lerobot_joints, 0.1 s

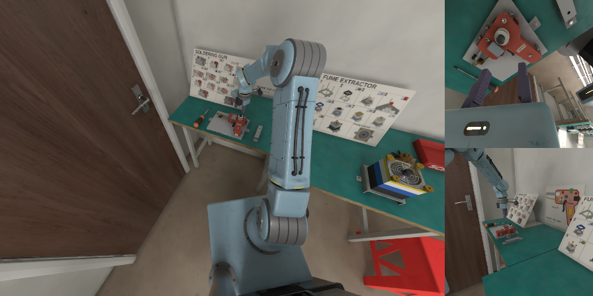R joints 12 40 15 91 -30 59 -125, 622 -29 143, 2 -2 -100, -88 -47 0, 50. Torso joints 511. Head -9 55. Camera 11 174 688, 57 -8 -82, -15 -99 0
{"j1.pos": 12.4, "j2.pos": 40.0, "j3.pos": 15.3, "j4.pos": 90.7, "j5.pos": -30.3, "j6.pos": 58.7, "j7.pos": -125.1, "grip.pos": 69, "t1.pos": 511.4, "pan.pos": -8.5, "tilt.pos": 55.0}

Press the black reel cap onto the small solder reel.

{"j1.pos": 13.0, "j2.pos": 40.4, "j3.pos": 15.9, "j4.pos": 90.1, "j5.pos": -29.6, "j6.pos": 60.0, "j7.pos": -126.0, "grip.pos": 69, "t1.pos": 511.4, "pan.pos": -8.6, "tilt.pos": 55.0}
